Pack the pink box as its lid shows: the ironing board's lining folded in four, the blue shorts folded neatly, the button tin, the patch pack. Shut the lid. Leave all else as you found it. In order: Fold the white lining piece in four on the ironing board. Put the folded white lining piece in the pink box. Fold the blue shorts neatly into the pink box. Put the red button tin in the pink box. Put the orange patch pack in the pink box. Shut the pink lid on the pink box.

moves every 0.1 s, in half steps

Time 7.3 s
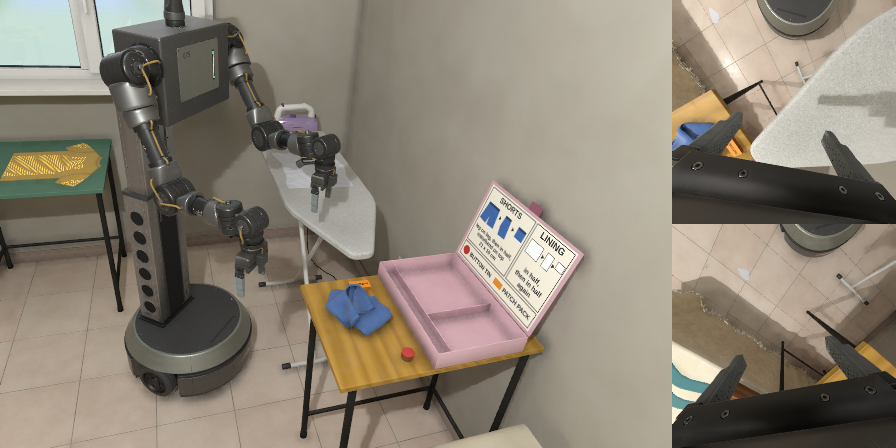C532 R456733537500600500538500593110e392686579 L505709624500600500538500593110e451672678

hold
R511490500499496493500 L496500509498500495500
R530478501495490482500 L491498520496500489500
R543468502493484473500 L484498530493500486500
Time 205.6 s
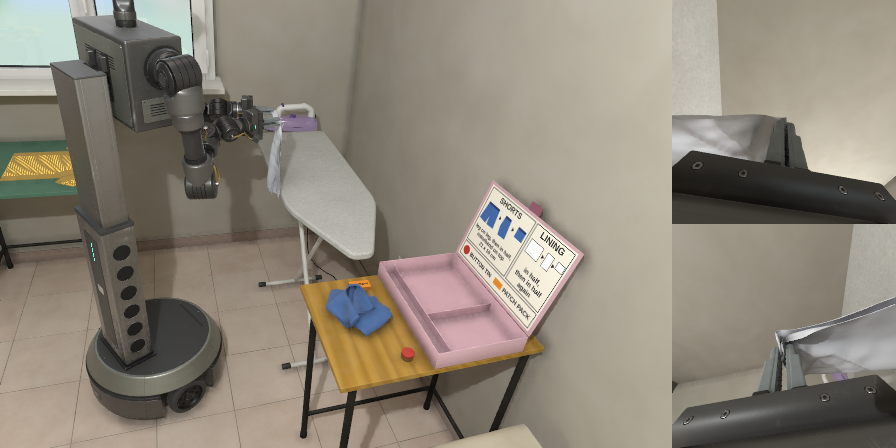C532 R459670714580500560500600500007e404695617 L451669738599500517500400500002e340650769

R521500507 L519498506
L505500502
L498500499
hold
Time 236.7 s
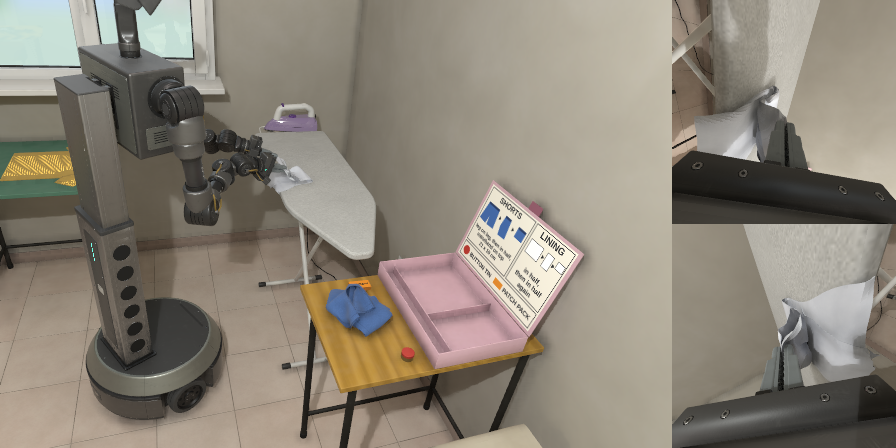C532 R466722714572532562467594490003e403718612 L455720737592534518532406511002e327703742

R497498501
R497498501
hold
hold
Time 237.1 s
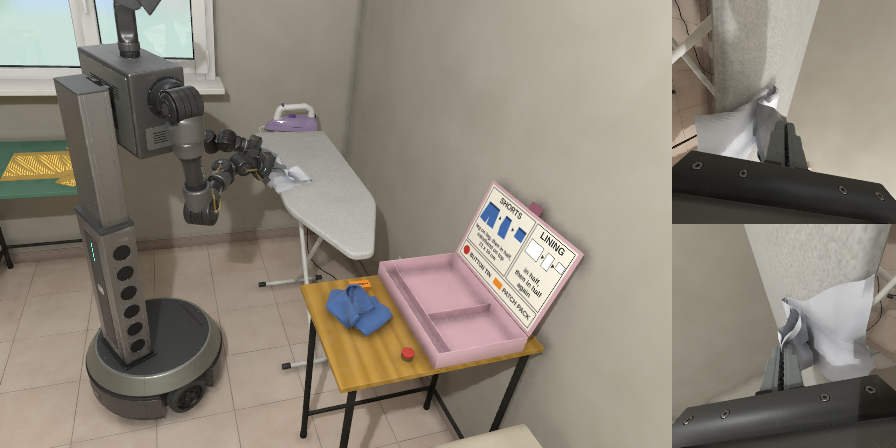C532 R465721714572532562468594490003e403718612 L454720737592533518532406511002e327703742

R494514499496504505500 L495512498498502504500
R489528500494508508500 L490524498497504507500
R487534499493510510500 L487528499497506507500
R487534499492508512500 L487528499495506506500
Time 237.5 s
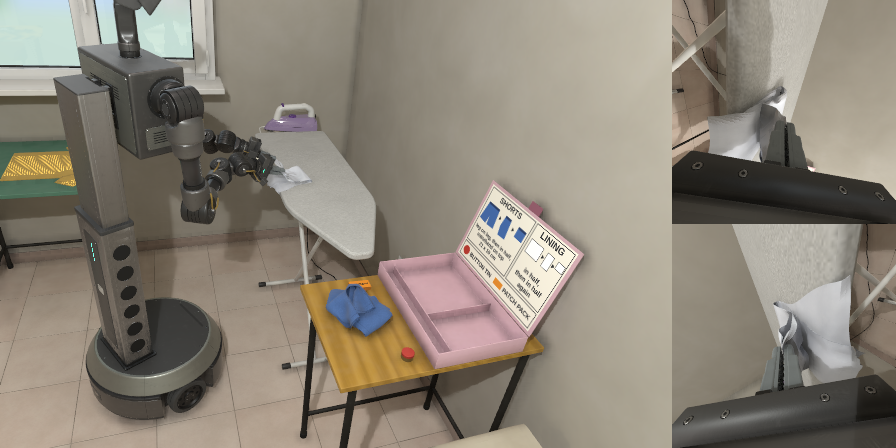C532 R464726714573537558463592488003e399718615 L453723737592537515536407511002e326703743

R487534499492508512500 L488528497494506508500
R487532499491508509500 L488526497494506508500
R492526499494506508500 L492520499497504507500
R498520499497502507500 L496512498498502505500
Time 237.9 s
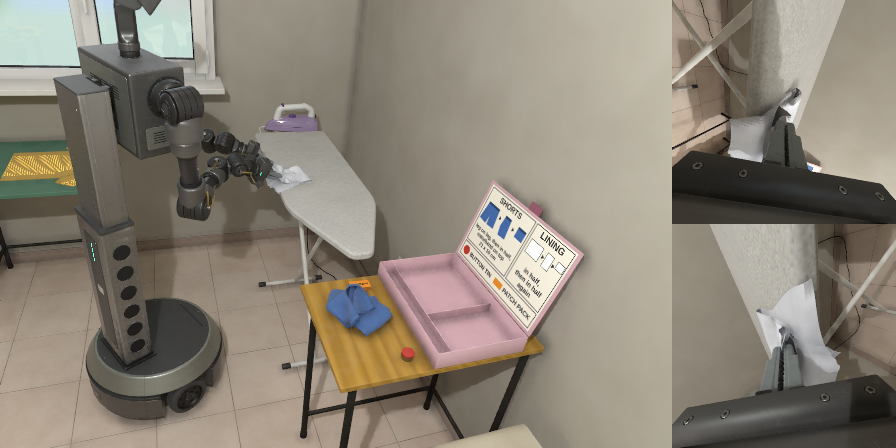C532 R461732714573545552455588485003e395717619 L450729736590542511541410513002e324703744

R500518500498500505500 L498508499497500507500
R501516498498500504500 L499508497499500508500
R503510493 L501506494
R504502486 L502502490
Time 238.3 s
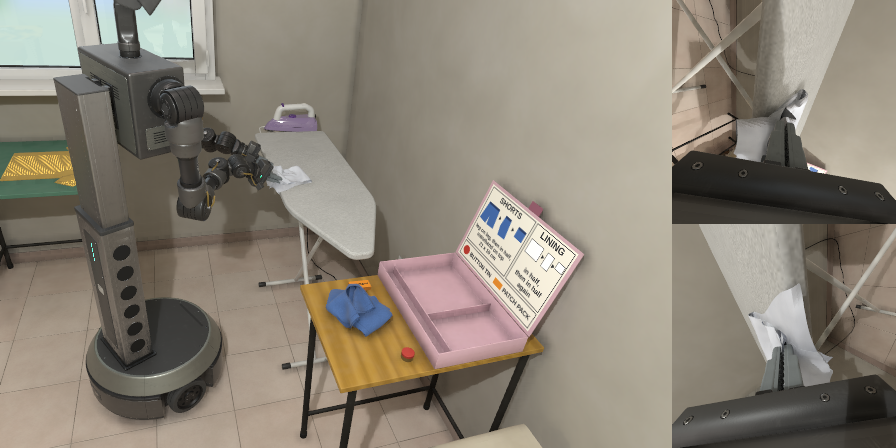C532 R461735714571548551453587485003e395717619 L450730736588546510545412514002e325702744

R505502480 L503500488
R505504478 L506498487
R506502481 L505498489
R506502481 L503500488
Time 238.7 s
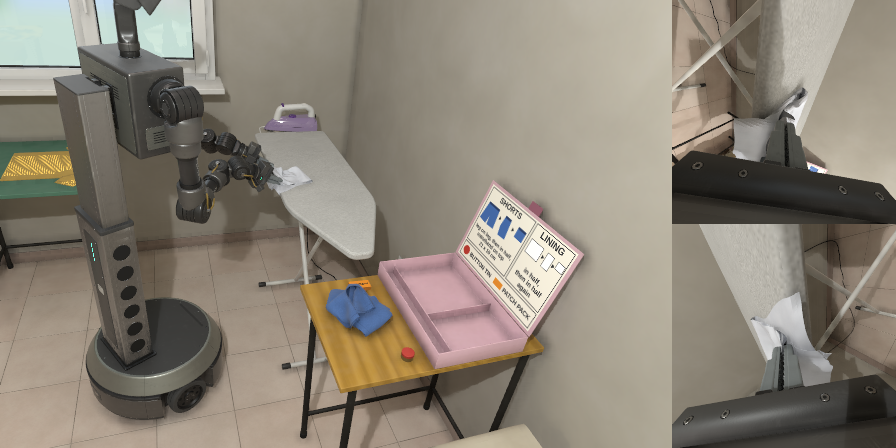C532 R462735710571547552453587485003e396718615 L451730733588546510545412514002e326703743

R505504480 L502502490
R505502480 L504500491
R504502486499502502500
hold
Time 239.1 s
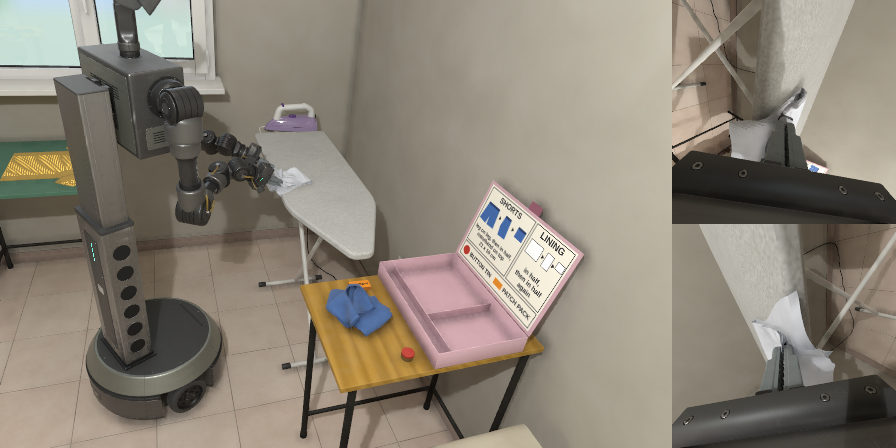C532 R463735707571548552453587485003e396718612 L452730731588546510545412514002e327703742

L499500502
hold
hold
R497498497501500494500 L495498502502498495500
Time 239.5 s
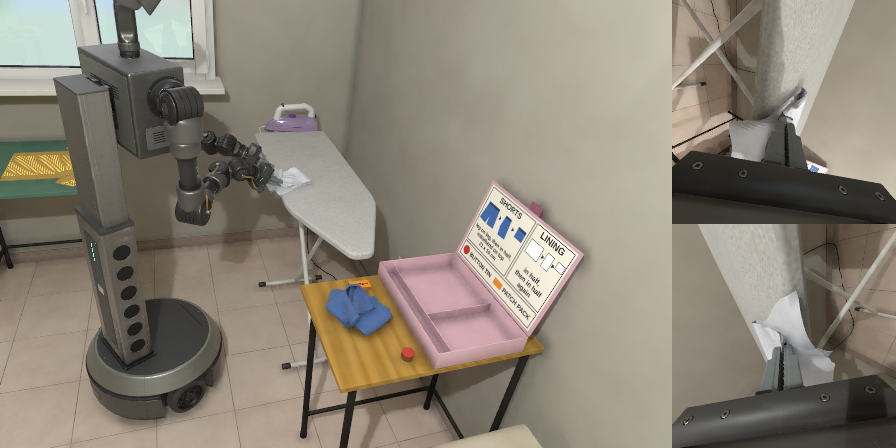C532 R463735707571548551452587485003e396718613 L452731731588546510545412514002e327703742

R492492499503498488500 L492496503505496489500
R487486500506498487500 L488496503506494487500
R484486501506500487500 L486496502507494485500
R483498499506500483500 L485506500507496484500
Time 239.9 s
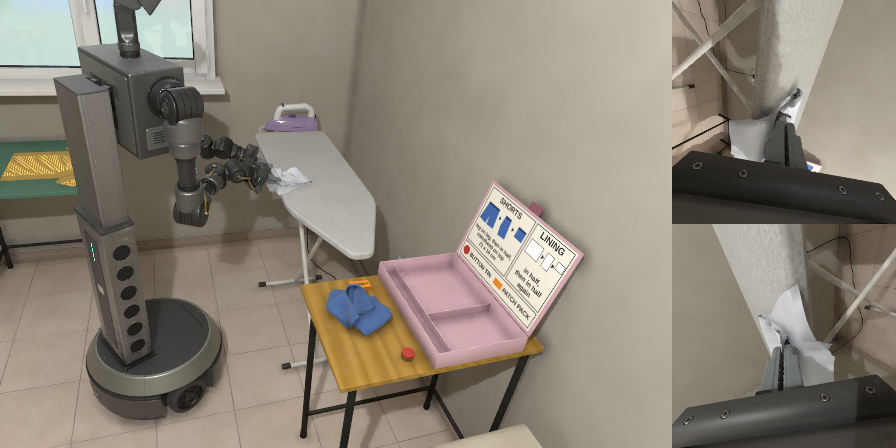C532 R460733707574540554460591488003e394718610 L450730731591538514537408512002e324705739

R477510498506498481500 L481514498506498481500
R475514497507496479500 L480516495506498481500
R473516497507498479500 L478516495506498481500
R474516495508498477500 L479518493506498481500
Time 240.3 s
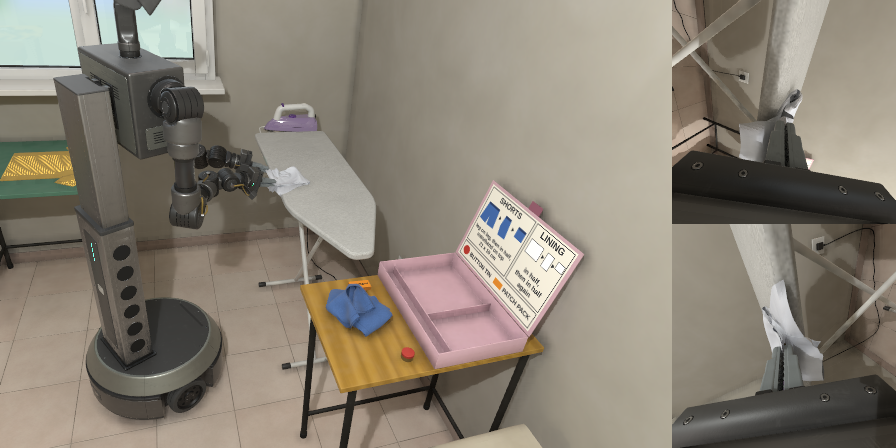C532 R455736707578526556474596491003e391718607 L446733730595525516524403508002e318709735

R473516497508498477500 L480518495506498481500
R473516497507498479500 L480518495506500481500
R474514499506498481500 L481516494506500481500
R483508499504498486500 L486510496
